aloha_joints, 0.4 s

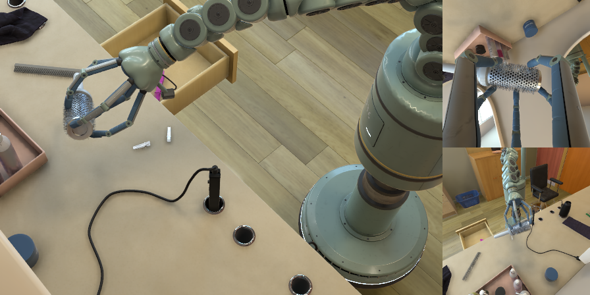R joints 31 15 -26 13 87 7 -75, 834 123 1186, 84 27 -48, 34 41 84, 80, tips 0 -58 191, 47 -15 191, 31 43 191, -15 21 191, -52 -17 191. Torso joints 191. Camera 639 848 2222, -7 -51 -86, -100 10 2
[0.533, 0.256, -0.448, 0.228, 1.514, 0.124, -1.305, 0.44, 0.000, -0.058, 0.191, 0.047, -0.015, 0.191, 0.031, 0.043, 0.191, -0.015, 0.021, 0.191, -0.052, -0.017, 0.191, 0.191]

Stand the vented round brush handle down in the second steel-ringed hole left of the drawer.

[0.439, 0.169, -0.593, 0.272, 2.186, 0.059, -1.323, 0.36, 0.000, -0.042, 0.190, 0.024, -0.004, 0.186, 0.017, 0.024, 0.188, 0.001, 0.003, 0.183, -0.032, -0.009, 0.188, 0.191]
